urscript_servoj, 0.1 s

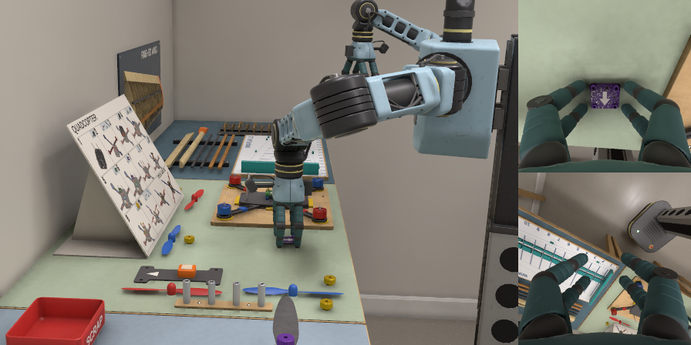R joints 116 98 -90 120 -79 114 70, 325 -423 254, 0 0 -100, -70 71 0, 42, tips 19 -29 131, 19 29 131, -19 29 131, -19 -29 131. L joints 91 67 -114 128 -105 71 -6, 355 233 14, 0 0 -100, 36 -93 0, 49, tips 18 32 131, 19 -33 131, -19 -32 131, -19 33 131. Torso joints 721. Base. Camera 9 1534 509, 29 -92 -26, -95 -31 2
servoj([2.0322, 1.7079, -1.5679, 2.0973, -1.3859, 1.9944, 1.2216]) # right
rq_move(159) # right
set_thumb([0.019, -0.029, 0.131]) # right
set_index([0.019, 0.029, 0.131]) # right
set_middle([-0.019, 0.029, 0.131]) # right
set_ring([-0.019, -0.029, 0.131]) # right
servoj([1.5841, 1.1650, -1.9942, 2.2316, -1.8257, 1.2452, -0.0975]) # left
rq_move(144) # left
set_thumb([0.018, 0.032, 0.131]) # left
set_index([0.019, -0.033, 0.131]) # left
set_middle([-0.019, -0.032, 0.131]) # left
set_ring([-0.019, 0.033, 0.131]) # left
set_torso([0.721])
set_base([0.000, 0.000, 0.0000])

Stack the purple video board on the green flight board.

servoj([2.0318, 1.7055, -1.5681, 2.0954, -1.3857, 1.9943, 1.2221]) # right
set_thumb([0.019, -0.030, 0.131]) # right
servoj([1.5812, 1.1615, -1.9961, 2.2282, -1.8284, 1.2441, -0.0963]) # left
rq_move(145) # left
set_thumb([0.018, 0.030, 0.131]) # left
set_index([0.019, -0.030, 0.131]) # left
set_middle([-0.019, -0.030, 0.131]) # left
set_ring([-0.019, 0.030, 0.131]) # left
